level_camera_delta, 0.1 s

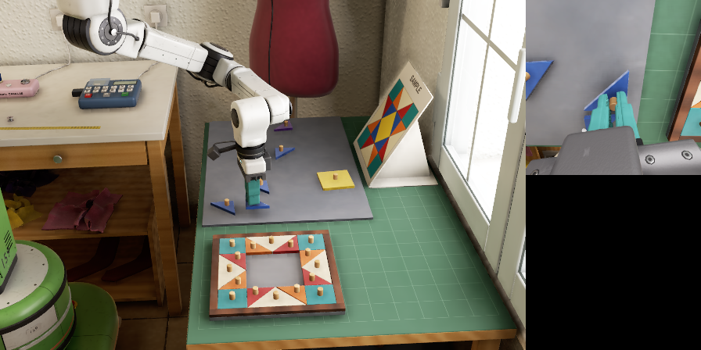R -49 864 1360, 0 100 0, 25 0 -97, 11. Base. Camera 1652, -1 51 86, 100 3 0

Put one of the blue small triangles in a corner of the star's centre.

R501482479500500500489 B500500500
